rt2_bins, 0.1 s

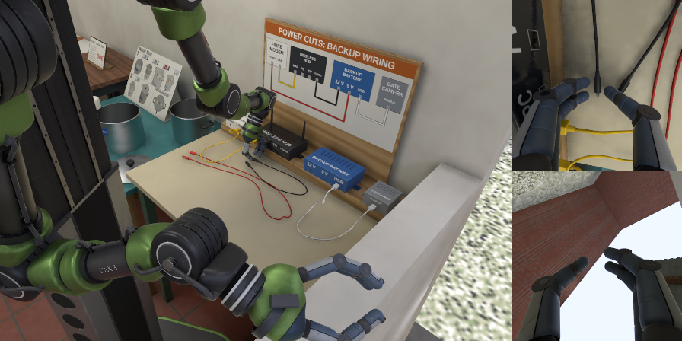R 532 -201 459, 93 35 -8, -26 81 53, 22, tips 0 -20 146, 12 19 147, -12 19 147. L 149 658 29, 5 9 -99, -46 -88 -10, 20, tips 0 19 146, 12 -18 147, -12 -18 147. Base. Camera 458 -499 865, -20 77 -61, 96 27 2

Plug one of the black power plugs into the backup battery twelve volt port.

0 128 128 128 128 128 128 210 128 128 128 128 128 128 128 128 128 128 128 127 128 128 128 214 128 128 128 128 128 128 128 128 128 128 128 128
